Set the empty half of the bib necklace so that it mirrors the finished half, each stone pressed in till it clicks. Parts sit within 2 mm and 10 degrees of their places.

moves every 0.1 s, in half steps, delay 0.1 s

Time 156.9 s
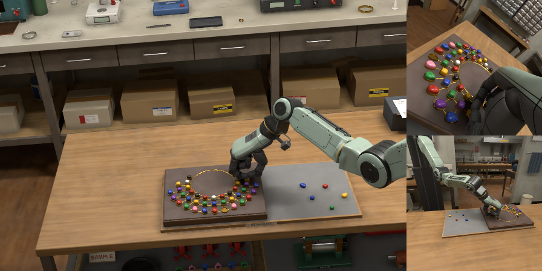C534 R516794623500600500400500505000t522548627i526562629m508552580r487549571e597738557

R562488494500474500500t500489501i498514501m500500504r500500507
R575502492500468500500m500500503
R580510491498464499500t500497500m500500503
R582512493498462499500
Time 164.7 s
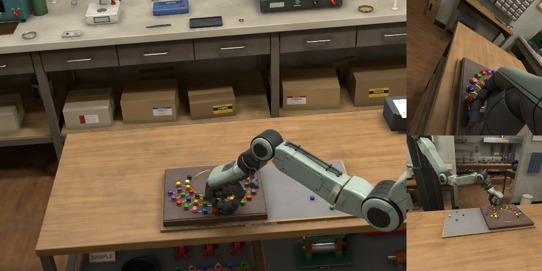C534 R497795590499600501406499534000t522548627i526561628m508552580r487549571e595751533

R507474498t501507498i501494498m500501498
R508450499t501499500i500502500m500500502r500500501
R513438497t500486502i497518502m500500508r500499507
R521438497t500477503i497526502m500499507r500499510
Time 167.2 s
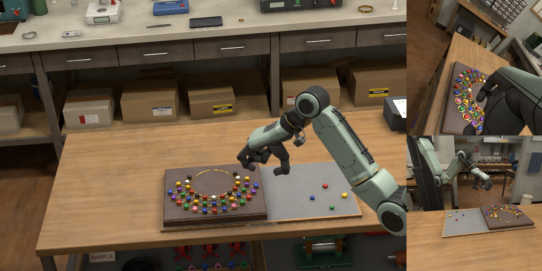C534 R526762587500600500406500534031t522521631i521591632m508552589r487549580e605756533

done
